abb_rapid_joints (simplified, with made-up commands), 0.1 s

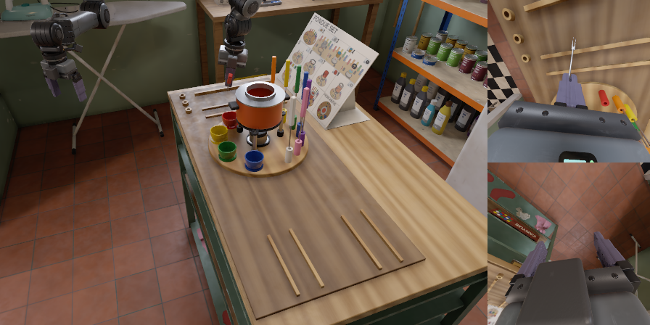R joints 25 -7 -14 79 1 -105 15, 554 -106 124, 0 0 -100, 0 -100 0, 94. L joints 66 85 -95 120 -59 -9 136, 316 389 130, 3 -16 -99, -27 95 -16, 2. Torso joints 577. Base. Camera 1387 778 735, -72 -22 -65, -30 95 0
T_ROB_R: MoveAbsJ [25.1,-6.5,-14.0,79.1,0.8,-105.0,14.6], v10, fine, tool0;
T_ROB_R: g_MoveTo 94.0;
T_ROB_L: MoveAbsJ [65.9,84.8,-94.9,119.7,-59.0,-8.6,136.2], v10, fine, tool0;
T_ROB_L: g_MoveTo 2.5;
Set_torso [577.3];
Set_base [0.0,0.0,0.0];

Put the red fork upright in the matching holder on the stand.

T_ROB_R: MoveAbsJ [25.1,-6.5,-14.1,79.2,0.8,-105.0,14.7], v10, fine, tool0;
T_ROB_L: MoveAbsJ [64.5,95.6,-95.0,125.3,-47.2,-14.4,121.9], v500, fine, tool0;
T_ROB_L: g_MoveTo 0.5;
